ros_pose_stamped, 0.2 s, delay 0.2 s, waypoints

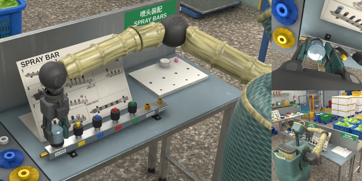R 655 370 94, 1 0 -100, -15 -99 0, 43. Base. Camera -345 1092 1050, 56 -63 -54, -72 -69 4
pose: {position: {x: 0.6551, y: 0.3697, z: 0.0942}, orientation: {x: 0.997, y: -0.074, z: 0.005, w: 0.001}}
gripper: {position: 0.0431}
base: {forward: 0.0000, left: 0.0000, turn_left: 0.000}

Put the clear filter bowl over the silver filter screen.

pose: {position: {x: 0.6532, y: 0.3674, z: 0.0930}, orientation: {x: 0.883, y: -0.469, z: 0.001, w: -0.002}}
gripper: {position: 0.0375}
base: {forward: -0.0003, left: 0.0000, turn_left: 0.001}
